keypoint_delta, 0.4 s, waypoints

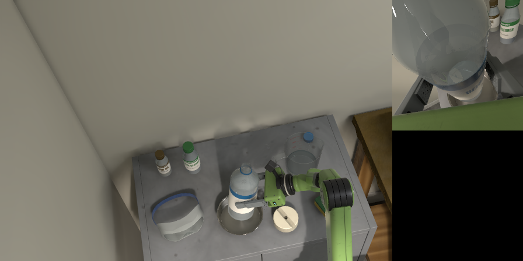R -46 1436 719, -94 34 6, 11 13 99, 78. Camera 1605, -10 83 55, 99 12 0

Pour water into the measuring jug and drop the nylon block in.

R479493497515530495497506485
